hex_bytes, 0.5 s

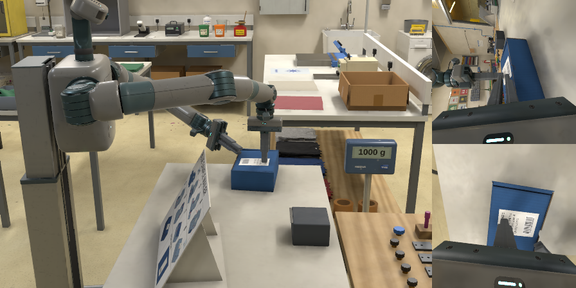R 175 724 1915, 0 100 0, -98 0 19, 0. L 75 711 1989, 61 21 -77, -27 96 5, 8. Base. Camera 1617, -1 33 95, 100 2 0

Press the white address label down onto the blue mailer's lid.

80B9B88A9800800800FF361472345D72F7F8752EDC800800800
